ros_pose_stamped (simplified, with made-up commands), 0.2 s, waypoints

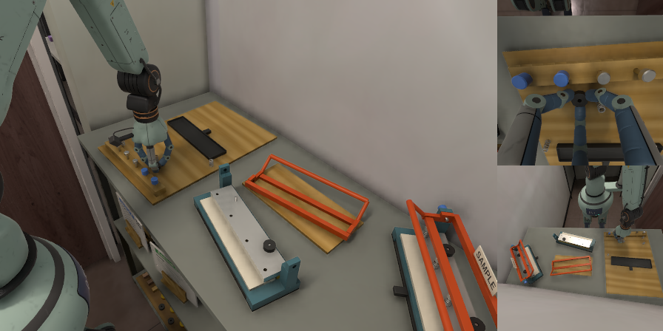R 365 206 31, 0 1 -100, 50 87 1, 19, tips 0 -18 146, 15 9 146, -15 9 146. Base. Camera 97 -504 614, 50 59 -63, 77 -63 3
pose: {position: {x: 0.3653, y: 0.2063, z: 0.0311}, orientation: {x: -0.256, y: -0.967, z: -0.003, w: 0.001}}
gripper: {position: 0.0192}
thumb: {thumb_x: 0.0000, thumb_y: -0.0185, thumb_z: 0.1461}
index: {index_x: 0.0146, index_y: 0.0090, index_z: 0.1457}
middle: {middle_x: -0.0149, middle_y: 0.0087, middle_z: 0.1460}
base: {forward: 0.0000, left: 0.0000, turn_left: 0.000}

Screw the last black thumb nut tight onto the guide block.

pose: {position: {x: 0.3668, y: 0.1992, z: 0.0501}, orientation: {x: -0.244, y: -0.970, z: -0.003, w: 0.001}}
gripper: {position: 0.0044}
thumb: {thumb_x: 0.0000, thumb_y: -0.0066, thumb_z: 0.1404}
index: {index_x: 0.0003, index_y: 0.0004, index_z: 0.1373}
middle: {middle_x: -0.0002, middle_y: 0.0003, middle_z: 0.1375}
base: {forward: 0.0000, left: 0.0002, turn_left: 0.000}
